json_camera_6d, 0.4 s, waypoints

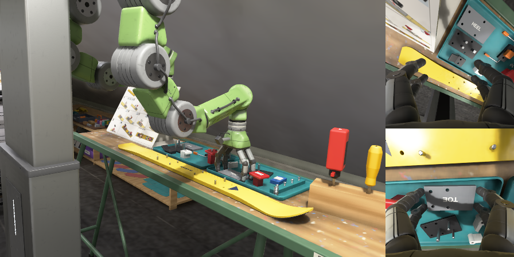R 141 149 1149, -3 98 20, -64 -18 75, 99, tips 18 -56 147, 18 59 146, -18 58 146, -18 -57 146. L -117 -38 1411, -4 98 20, 94 10 -31, 94, tips 18 55 147, 18 -55 147, -18 -55 147, -18 55 147. Base. Camera 1249, 4 -98 -20
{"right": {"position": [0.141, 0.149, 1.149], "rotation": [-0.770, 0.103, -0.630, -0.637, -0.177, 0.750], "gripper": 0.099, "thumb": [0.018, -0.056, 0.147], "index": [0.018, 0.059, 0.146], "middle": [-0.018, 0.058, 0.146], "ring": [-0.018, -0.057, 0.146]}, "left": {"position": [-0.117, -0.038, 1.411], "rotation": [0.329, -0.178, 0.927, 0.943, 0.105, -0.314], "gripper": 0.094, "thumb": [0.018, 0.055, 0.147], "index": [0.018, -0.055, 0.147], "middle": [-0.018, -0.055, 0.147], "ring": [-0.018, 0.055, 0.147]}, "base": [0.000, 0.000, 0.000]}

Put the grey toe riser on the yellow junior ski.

{"right": {"position": [0.142, 0.149, 1.149], "rotation": [-0.770, 0.102, -0.630, -0.637, -0.174, 0.751], "gripper": 0.082, "thumb": [0.018, -0.054, 0.148], "index": [0.018, 0.048, 0.147], "middle": [-0.018, 0.048, 0.147], "ring": [-0.018, -0.048, 0.147]}, "left": {"position": [-0.117, -0.038, 1.411], "rotation": [0.329, -0.178, 0.928, 0.943, 0.105, -0.314], "gripper": 0.094, "thumb": [0.018, 0.055, 0.146], "index": [0.018, -0.055, 0.147], "middle": [-0.018, -0.055, 0.147], "ring": [-0.018, 0.055, 0.147]}, "base": [0.000, 0.000, 0.000]}
